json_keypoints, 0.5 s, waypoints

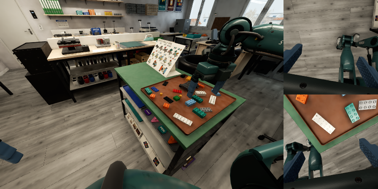R 362 -331 1062, 0 0 -100, 0 -100 0, 110. L 270 331 1023, 1 0 -100, 0 -100 0, 110. Base. Head -13 38. Camera 112 -19 1296, 77 -17 -62, -22 -98 0
{"right": {"points": [362.0, -330.8, 1181.9, 362.2, -265.7, 1062.0, 362.2, -395.7, 1061.9]}, "left": {"points": [269.8, 331.6, 1143.5, 270.4, 266.5, 1023.5, 270.5, 396.5, 1023.4]}, "base": [0.0, 0.0, 0.000], "head": [-0.219, 0.666]}

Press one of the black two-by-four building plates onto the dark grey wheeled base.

{"right": {"points": [363.1, -330.4, 1181.7, 363.1, -265.4, 1061.7, 363.1, -395.4, 1061.7]}, "left": {"points": [270.8, 332.0, 1143.0, 271.2, 266.8, 1023.1, 271.2, 396.8, 1022.9]}, "base": [129.3, 51.5, -0.103]}
